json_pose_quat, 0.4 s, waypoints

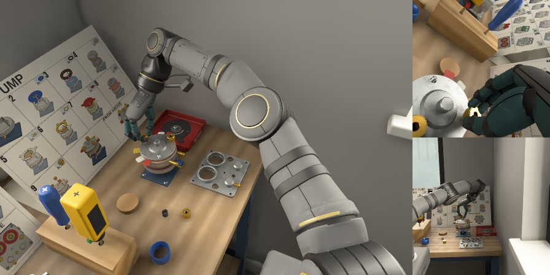R 533 -232 114, 0 0 -100, 34 94 0, 11, tips 13 27 105, 20 48 105, 6 52 106. Base. Camera 143 204 638, 33 -64 -69, -90 -43 -3
{"arm": {"position": [0.533, -0.232, 0.114], "rotation": [0.001, 0.170, 0.985, -0.002], "gripper": 0.011, "thumb": [0.013, 0.027, 0.105], "index": [0.020, 0.048, 0.105], "middle": [0.006, 0.052, 0.106]}, "base": [0.000, 0.000, 0.000]}

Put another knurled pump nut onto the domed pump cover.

{"arm": {"position": [0.533, -0.233, 0.110], "rotation": [0.000, 0.382, 0.924, -0.002], "gripper": 0.000, "thumb": [0.013, 0.042, 0.099], "index": [0.019, 0.042, 0.103], "middle": [0.005, 0.041, 0.101]}}
